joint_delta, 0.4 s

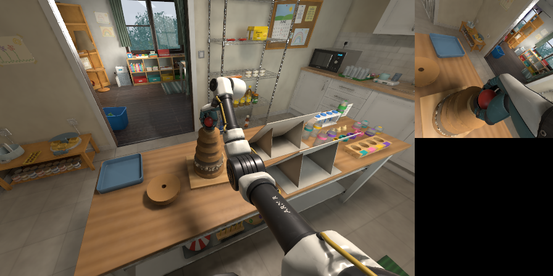R joints 65 10 66 28 -99 -30, 660 -254 317, 0 0 -100, 83 56 0, 32, tips 17 23 124, 22 69 126, 3 70 125, -12 65 122, -27 67 109. Torso joints 389. Base. Head -20 36. Camera 82 -34 706, 75 -28 -60, -34 -94 0

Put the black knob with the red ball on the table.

R621519267604474227485t499521494i499487497m501494499r500500500l500500500 B500500500
